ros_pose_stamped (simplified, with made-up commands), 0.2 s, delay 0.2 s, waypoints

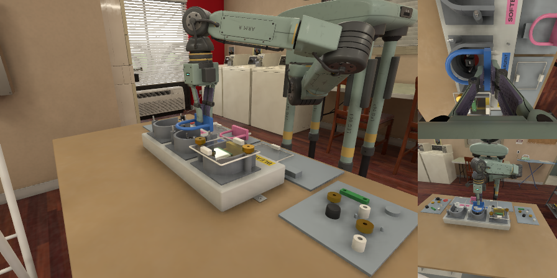R 680 -45 138, 0 0 -100, -100 7 0, 11. Base. Camera 1073 500 309, -56 -75 -34, -79 61 -3
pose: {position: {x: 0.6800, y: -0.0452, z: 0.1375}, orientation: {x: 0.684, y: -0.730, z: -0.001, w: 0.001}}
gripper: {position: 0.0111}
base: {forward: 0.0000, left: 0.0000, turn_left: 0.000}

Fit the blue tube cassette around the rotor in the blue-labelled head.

pose: {position: {x: 0.6791, y: -0.0447, z: 0.1291}, orientation: {x: 0.681, y: -0.733, z: -0.001, w: 0.000}}
gripper: {position: 0.0066}
base: {forward: -0.0004, left: 0.0003, turn_left: 0.000}
